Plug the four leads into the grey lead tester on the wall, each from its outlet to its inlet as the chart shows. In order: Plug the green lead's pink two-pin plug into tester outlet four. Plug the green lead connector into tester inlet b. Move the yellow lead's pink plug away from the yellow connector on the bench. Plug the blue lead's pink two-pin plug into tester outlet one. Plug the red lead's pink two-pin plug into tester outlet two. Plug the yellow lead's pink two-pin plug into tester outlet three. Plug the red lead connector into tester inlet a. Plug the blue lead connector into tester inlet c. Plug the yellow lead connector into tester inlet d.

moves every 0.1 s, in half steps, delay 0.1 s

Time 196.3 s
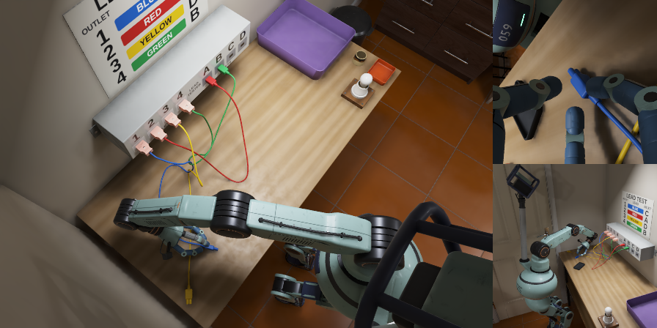C567 R479792300582553478449585514018t500481644i514508644m486508644e501713304

R515514496i507505503m493504503
R508508497i504502501
R504504499t500499500
hold
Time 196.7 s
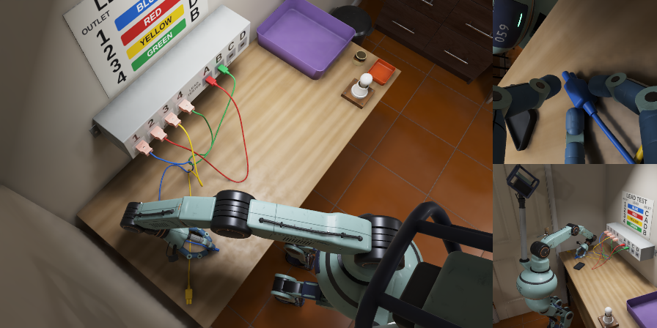C567 R482795299582553478449585514030t500477647i520512647m480512646e501712304

hold
Rt500507500i495497500m505497500
Rt500512500i490494500m510494500
R500502500t500512500i490494500m510494500
Rt500504498i495497498m505497498
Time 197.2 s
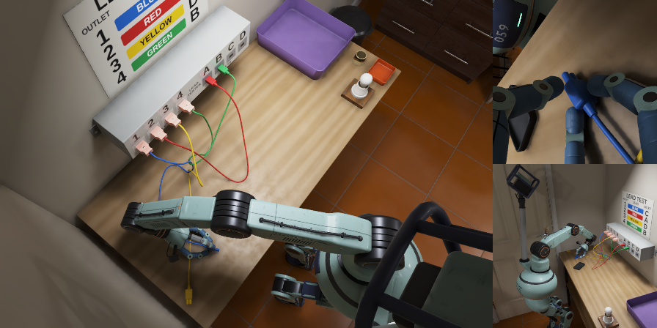C567 R482795299582553478449585514017t500485647i515508647m485509647e501712304

Rt500510494i485492491m515492491
Rt500518488i475486481m525486481
Rt500523485i469483475m531483475
Ri469485476m530485476
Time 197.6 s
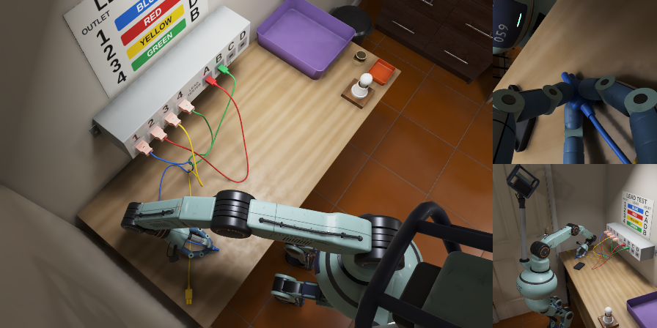C567 R482795299582553478449585514007t500491644i512505645m488505645e501712304

Rt500520487
R500502500
Rt500519488
Rm530486476
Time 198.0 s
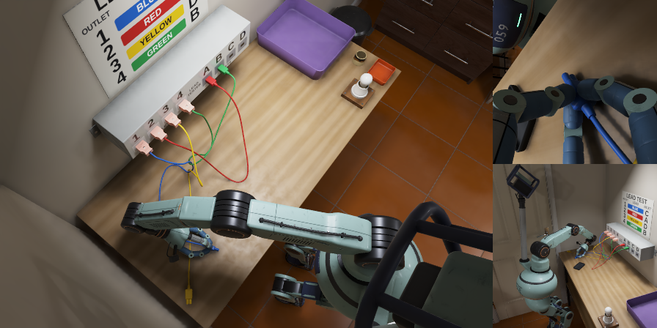C567 R482795299582553478449585514006t500492643i512505645m488505645e501712304

hold
hold
R500482500
R500462500
R504440501501494506500
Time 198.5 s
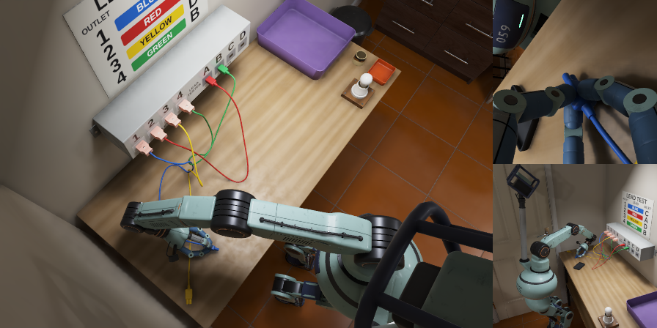C567 R482791299582553478449585514006t500492643i512505645m488505645e502709304

R509428505504488513500
R521420521511480524500i469486475m531486476
R535420539516472533500
R548422561517464537500
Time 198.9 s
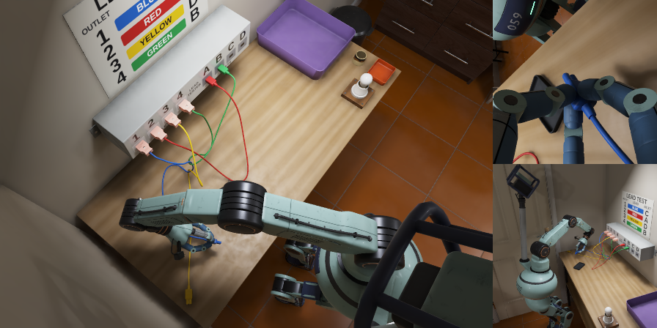C567 R487773306572570496431572510006t500492643i512505645m488505645e510682301

R555426579517462539500
R558434591515462538500
R558440599515462538500
R558442603515464538500
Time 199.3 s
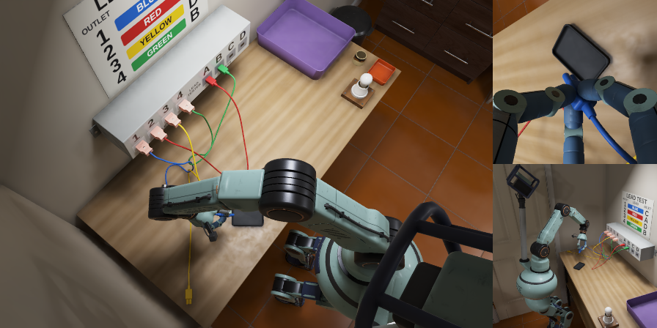C567 R497761323550585519414551496006t500492643i512505645m488505645e533653302

R558444605515464538500
R555448607515466536500i468487475m531487475
R555452609517466537500
R555456611519466537500
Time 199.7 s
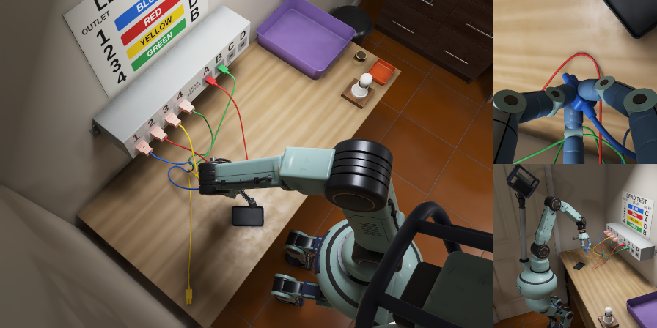C567 R508750347517592536406527477006t500493643i512505645m488505645e560636301

R555458611521466535500t500517489m532487475
R552462615525466536500
R552466617527466534500
R550468616528466532500
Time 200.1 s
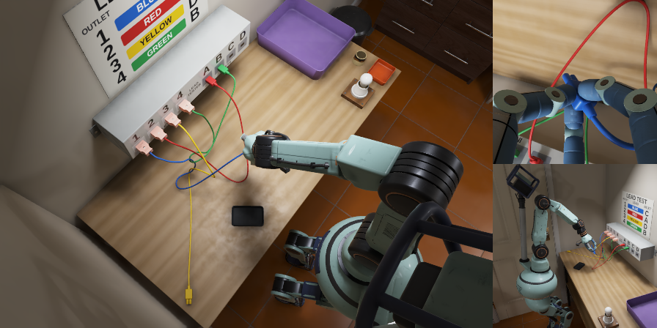C567 R518742372482584550411507456006t500493643i512505645m489506645e578631296

R550470616528466532500
R548470616530464533500
R546464618531464535500
R536466614531464537500
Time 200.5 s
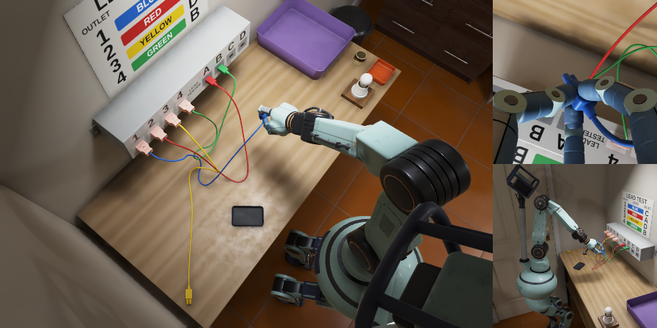C567 R527734399444561556428496431006t500493643i512505645m489506645e576632303

R525474605529462537500
R511484594527460536500t500516490i467487474
R498494587527460538500
R484506581525460538500
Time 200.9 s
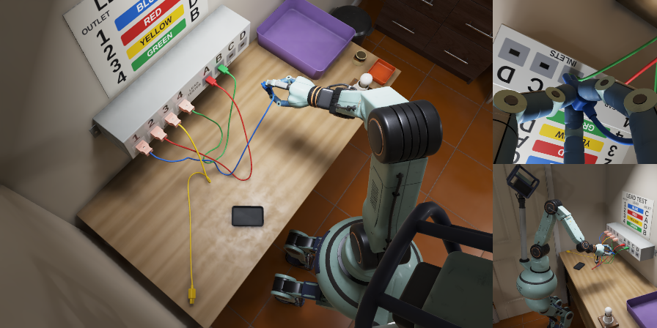C567 R527730418416532543453495412006t500492643i512505645m489506645e576641331

R475516575523460538500
R460524569521460537500
R448528563517462535500
R444522553512474526500
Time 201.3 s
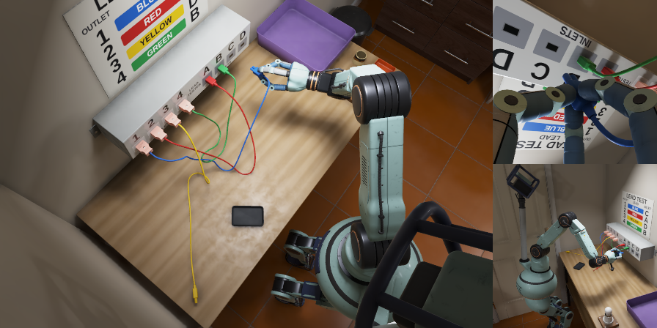C567 R517734431402505519481499402006t500492643i512505645m489505645e576662359

R448512541508486515500m533487474
R459502531503494507500
R471502522
R486502514
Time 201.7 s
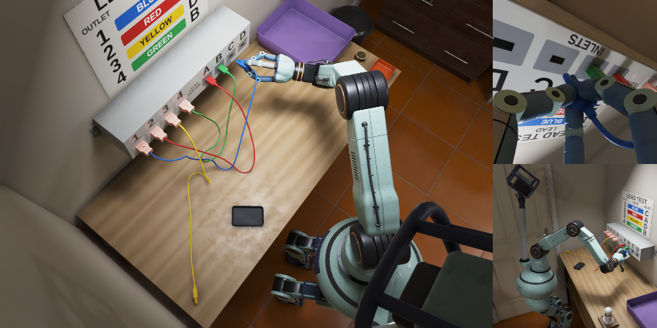C567 R509735436401500514486500401006t500492643i512505645m489506645e573672366

Rt500515491i466487473
hold
hold
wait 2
R498500502500502500500
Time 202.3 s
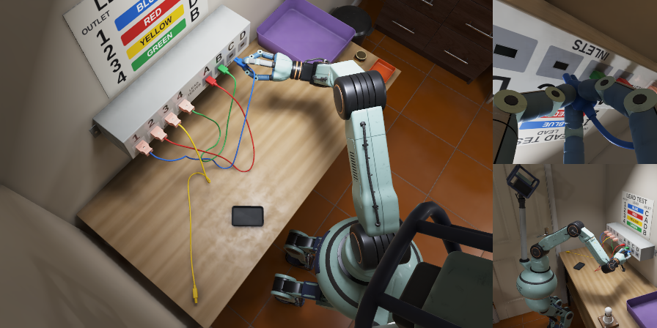C567 R509735437401500515485500401006t500492644i512505645m489505645e573673366

R495500505
R493500507500502500500
R493500507500504500500
R493500507
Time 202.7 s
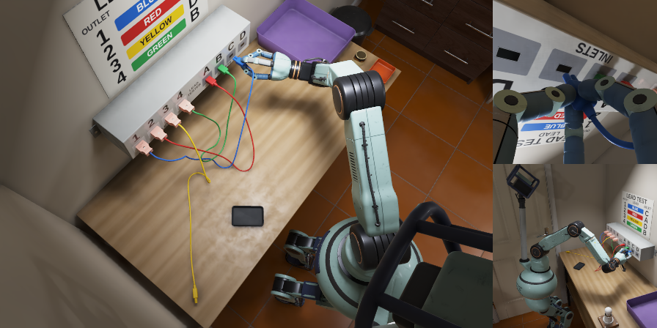C567 R508735438401500517483500401006t500492644i512505645m489505645e572673366

R493500507500502500500t500515491m534487473
R493500509
R491500507500502500500
R491500507
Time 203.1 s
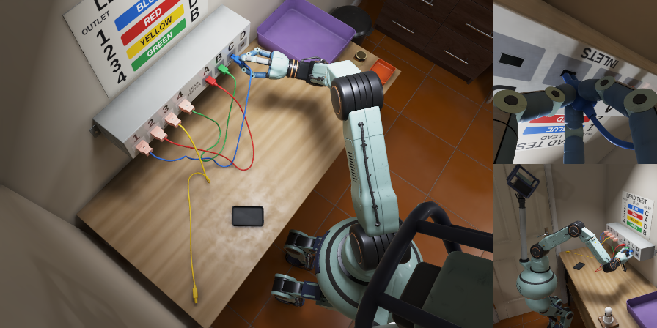C567 R506735440402500518482500402006t500492644i512505645m489505645e571674366

R491500507
R493500507
R491500507t500514492i466488474
R489500508
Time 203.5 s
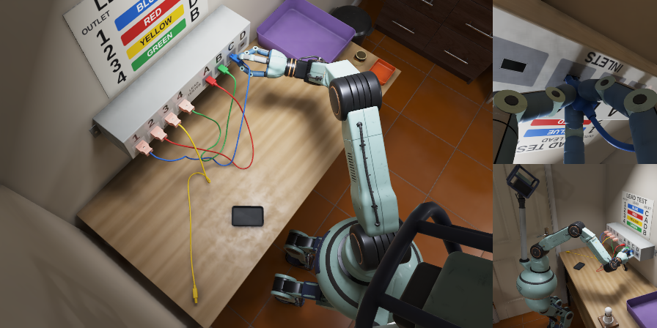C567 R505735441402500518482500402006t500492644i512505645m489506645e571675367

R487500508
R489500508m533488474
R484500510
hold
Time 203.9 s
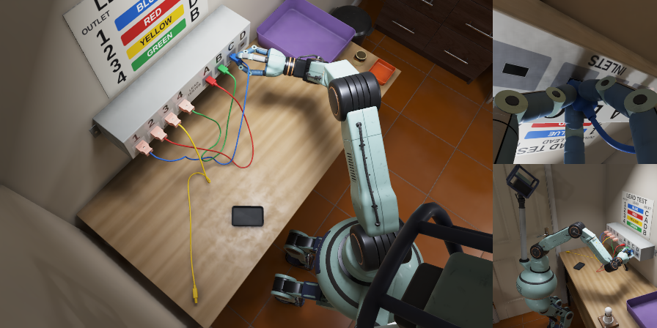C567 R504735442402500518482500402006t500493643i512506645m489506645e570676367

R498502500
hold
hold
hold
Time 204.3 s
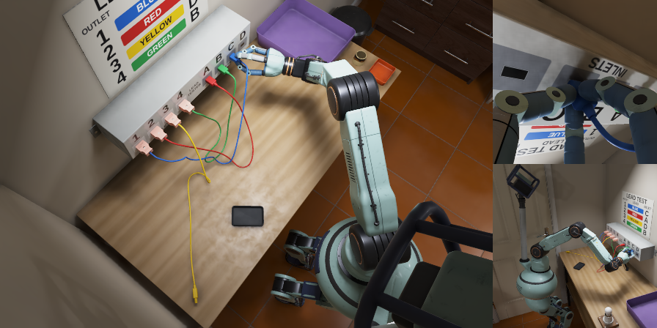C567 R503735442402500518482500402006t500493644i512506645m489506645e570675367

R500500500
Rt500513492i466488473
R500500498t500509494i475489482m524489483
Rt500503498i492497496m508497496
Rt500499500i501501500m499501500
Rt500497500i502502500m498502500
Rt500497500i503502500m497502500
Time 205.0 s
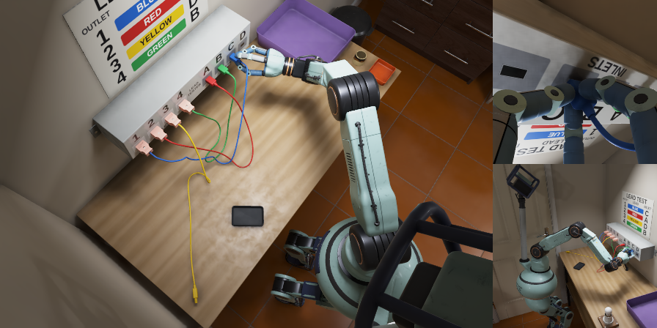C567 R503735442402500519481500402010t500491644i514506646m487506646e570675367

Rt500497500
hold
Rt500496501i500501500m500501500
Rt500495502i500501501m500501501
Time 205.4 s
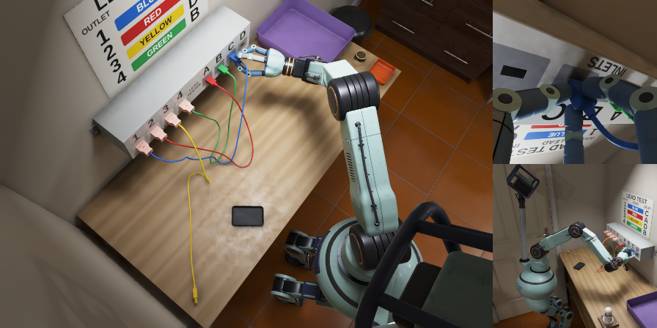C567 R503735442402500519481500402016t500487644i516508646m484508645e570675367

Rt500495502i501502501m499502501
R502500498500502500500t500491501i506504501m494504501
R503500492500510500500
R506498487500518500500t500494500
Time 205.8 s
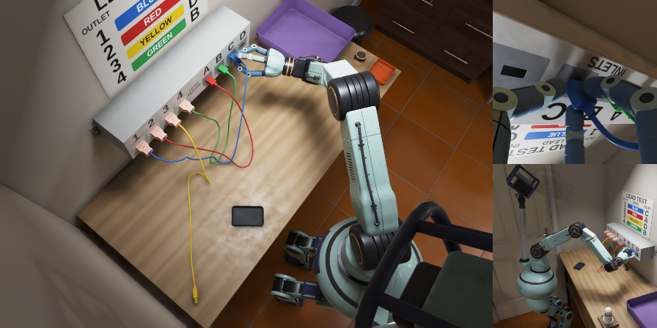C567 R504735442402500520480500402025t500480646i518510647m482510646e570674366

R507498479500530500500
R512500475505538497500
R509500477520532487500
R506500485534524477500
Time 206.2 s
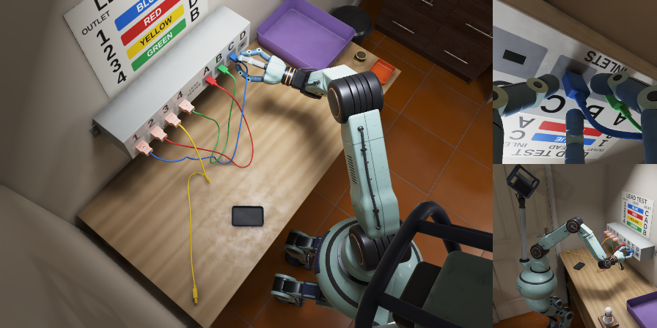C567 R506735437410501544456508410033t500476646i522512647m479512647e567664358

R503500492543516470500
R501500494545510466500
R501500496547506466500
R498500498547504466500
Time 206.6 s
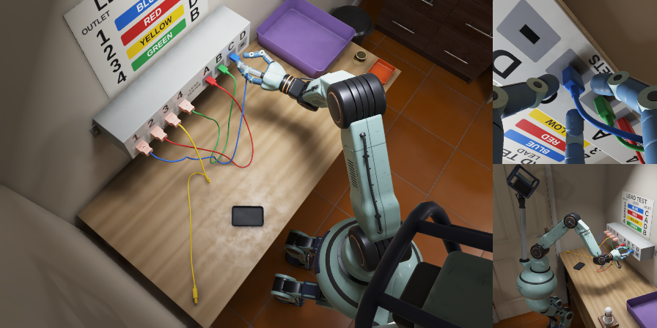C567 R507735436415505553455547424033t500476646i522512647m479512647e565660353

R498500500545504466500
R500500498545502466500
R507498491545502468500
R518496486538502473500
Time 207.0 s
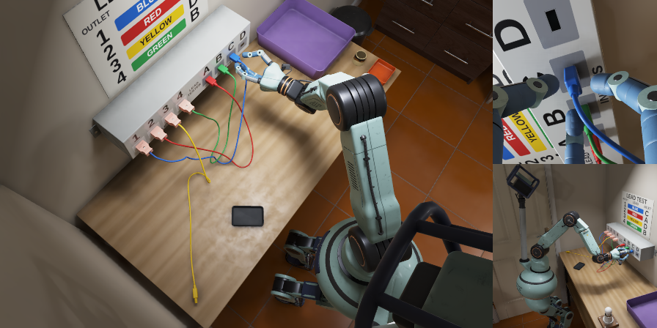C567 R507735436418507556468576444033t500476646i522512647m479512647e565658351

R531486482523502481500
R541476482502500488500
R550462477485500490500
R548458473474500486500
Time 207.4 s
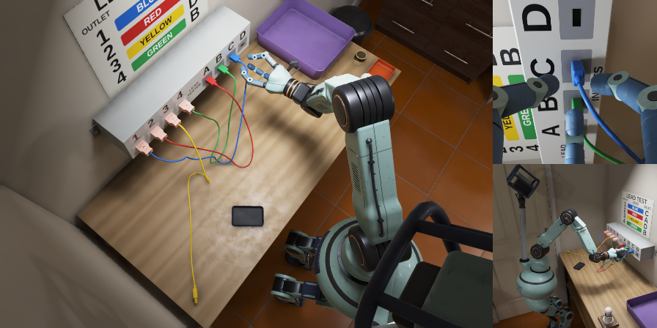C567 R514731432419511558478585453033t500476646i522512647m479512647e569651344

R530474458462498484500
R512494443452498483500
R496510429448502482500
R488520415446504482500
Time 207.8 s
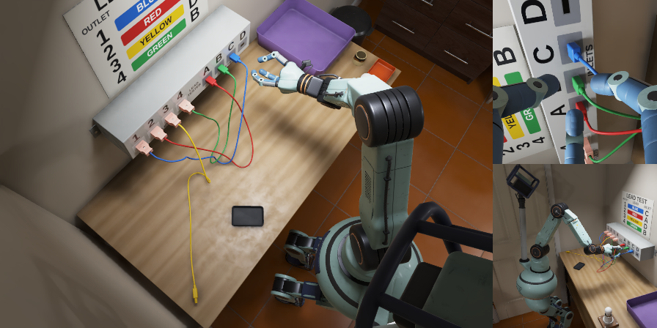C567 R520729419422540549488566426033t500475646i522512647m479512647e573640328

R481528404444504482500
R476536400444506482500
R470542397446506482500
R465544394448506482500
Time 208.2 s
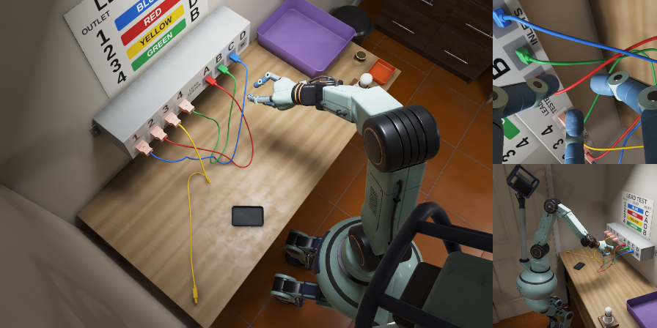C567 R515737397432566530491534406033t500475646i522512647m479512647e572636316

R463544394450506483500
R463546394452506483500
R460548395454508481500
R460546395456508480500
